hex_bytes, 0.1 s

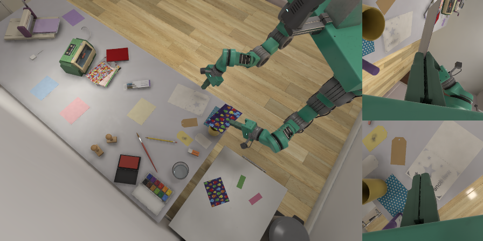R 118 1039 621, -46 87 -21, -41 0 91, 0. L 238 980 395, -72 41 56, -33 -91 25, 1. Base. Camera 2072, 0 93 38, 100 0 0

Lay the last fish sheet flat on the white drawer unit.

800800800800800800FFF800800800800800800FED7D98577F1
